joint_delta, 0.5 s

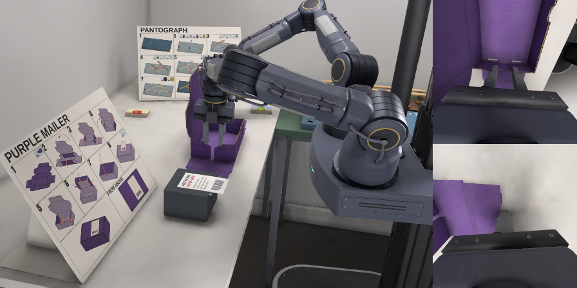R joints 65 52 54 97 -72 63 17, 439 -411 12, 0 0 -100, 4 -100 0, 0. L joints 1 71 53 87 -70 73 -20, 463 -56 69, 0 -5 -100, -100 7 -1, 32. Torso joints 456. Base. Camera 332 1276 677, 8 -90 -42, -99 -11 4

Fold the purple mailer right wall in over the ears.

R571461509603416338582500 L502510493499496494500502 T499 B500500500
